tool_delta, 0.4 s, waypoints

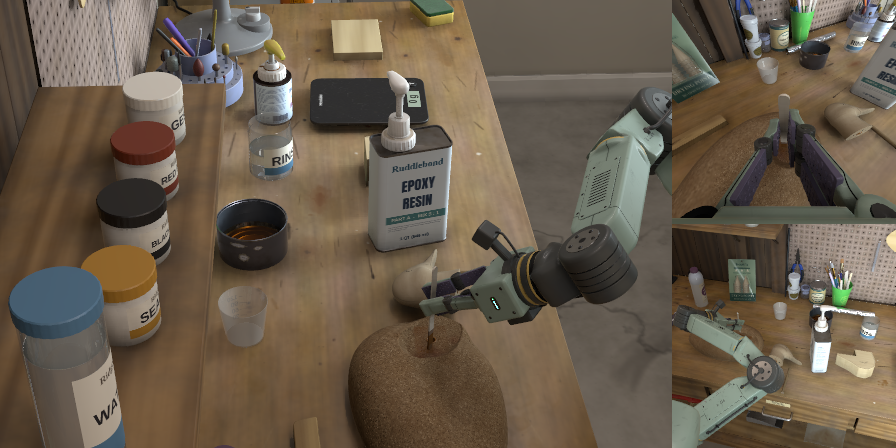R 127 931 1101, -68 59 43, 54 0 84, 8. Base. Camera 1980, 0 59 81, 100 0 0

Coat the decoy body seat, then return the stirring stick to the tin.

R491510488500500500492 B500500500
